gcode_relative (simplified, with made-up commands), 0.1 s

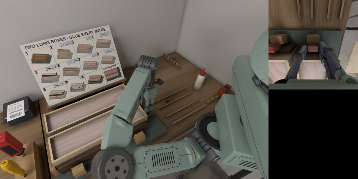R 488 -162 103, -1 -1 -100, -71 71 0, 38. Base. Camera 414 300 693, 19 -67 -71, -96 -27 -1

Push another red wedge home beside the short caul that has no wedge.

G91 G1 X1.0 Y-0.1 Z-1.0 A0.0 B0.0 C0.0 S15.1
